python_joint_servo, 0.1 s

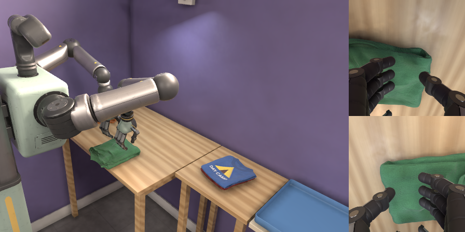R joints 108 28 -111 125 -65 0 5, 431 -71 82, 9 11 -99, -100 1 -9, 37, tips 0 -28 145, 23 27 147, 0 27 147, -23 27 147. L joints 108 27 -110 123 -66 1 6, 435 65 81, 9 -11 -99, 100 2 8, 38, tips 0 29 145, 23 -27 147, 0 -27 147, -23 -27 146. Torso joints 674. Base. Camera -227 -1024 788, 65 63 -43, 72 -69 6
right.servo_j([1.885, 0.495, -1.932, 2.173, -1.137, 0.008, 0.089])
right.gripper.move(0.037)
right.move_thumb(0.000, -0.028, 0.145)
right.move_index(0.023, 0.027, 0.147)
right.move_middle(0.000, 0.027, 0.147)
right.move_ring(-0.023, 0.027, 0.147)
left.servo_j([1.877, 0.469, -1.925, 2.146, -1.146, 0.017, 0.100])
left.gripper.move(0.038)
left.move_thumb(0.000, 0.029, 0.145)
left.move_index(0.023, -0.027, 0.147)
left.move_middle(0.000, -0.027, 0.147)
left.move_ring(-0.023, -0.027, 0.146)
torso.move(0.674)
base.move(0.000, 0.000, 0.000)

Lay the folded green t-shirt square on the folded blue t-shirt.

right.servo_j([1.873, 0.471, -1.941, 1.973, -1.155, 0.172, -0.083])
right.gripper.move(0.040)
right.move_thumb(0.000, -0.030, 0.145)
right.move_index(0.023, 0.029, 0.147)
right.move_middle(0.000, 0.028, 0.147)
right.move_ring(-0.023, 0.029, 0.147)
left.servo_j([1.866, 0.437, -1.935, 1.938, -1.168, 0.185, -0.072])
left.gripper.move(0.040)
left.move_thumb(0.000, 0.030, 0.145)
left.move_index(0.023, -0.028, 0.147)
left.move_middle(0.000, -0.028, 0.147)
